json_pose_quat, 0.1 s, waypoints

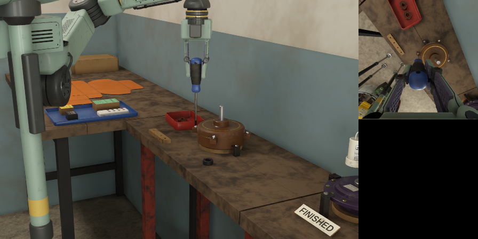R 630 -154 1022, -1 -1 -100, 59 -81 0, 31. Base. Camera -400 -1068 1282, 69 66 -28, 69 -72 0
{"arm": {"position": [0.630, -0.154, 1.022], "rotation": [0.004, 0.950, 0.311, -0.009], "gripper": 0.031}, "base": [0.000, 0.000, 0.000]}

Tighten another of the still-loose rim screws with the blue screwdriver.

{"arm": {"position": [0.630, -0.155, 1.019], "rotation": [0.006, 0.875, 0.484, -0.008], "gripper": 0.022}}
